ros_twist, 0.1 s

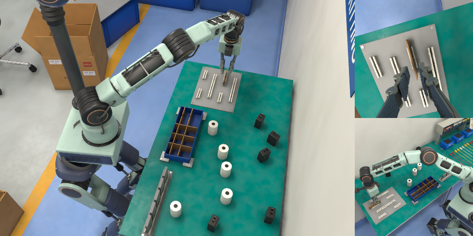R 507 453 882, 0 0 -100, 99 -16 0, 22. Base. Camera 405 -733 2000, -7 61 -79, 99 11 0

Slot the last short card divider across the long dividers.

twist: {linear: {x: -0.006, y: 0.002, z: -0.093}, angular: {x: 0.00, y: 0.00, z: 0.00}}
gripper: {position: 0.022}
cmd_vel: {linear: {x: 0.000, y: 0.000}, angular: {z: 0.00}}
